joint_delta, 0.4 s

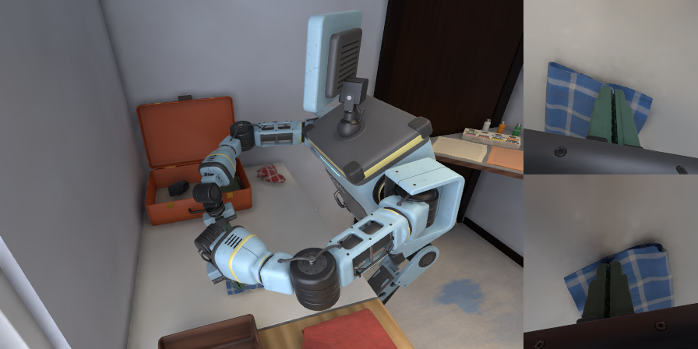R joints 120 22 -107 81 108 -82 -34, 506 -115 24, -31 1 -95, -95 1 31, 2. L joints 112 24 -94 79 99 -91 -35, 516 125 25, -30 0 -95, 95 0 -30, 2. Torso joints 369. Base. Camera 583 745 773, -20 -84 -50, -97 26 -3

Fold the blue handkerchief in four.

R500500500500500500500534 L500500500500499500500534 B500500500
